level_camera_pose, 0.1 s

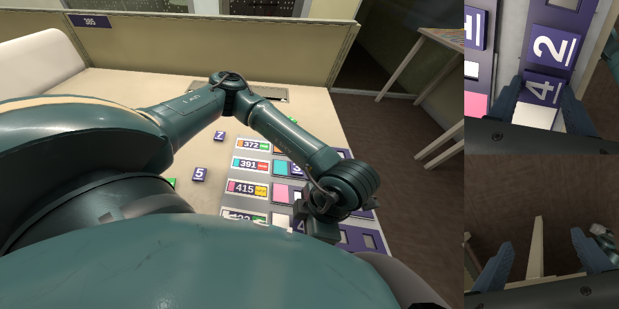R 570 347 110, 1 100 0, -18 0 -98, 72. L 174 426 129, 1 100 1, -18 1 -98, 48. Base. Head 42 49. Camera 458, 0 76 65, 100 0 0
R642587278501600500482500402072 L544606282501600501482501402048 B500500500 E500500

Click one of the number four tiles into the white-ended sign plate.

L543610282499600500482500402038 E499500
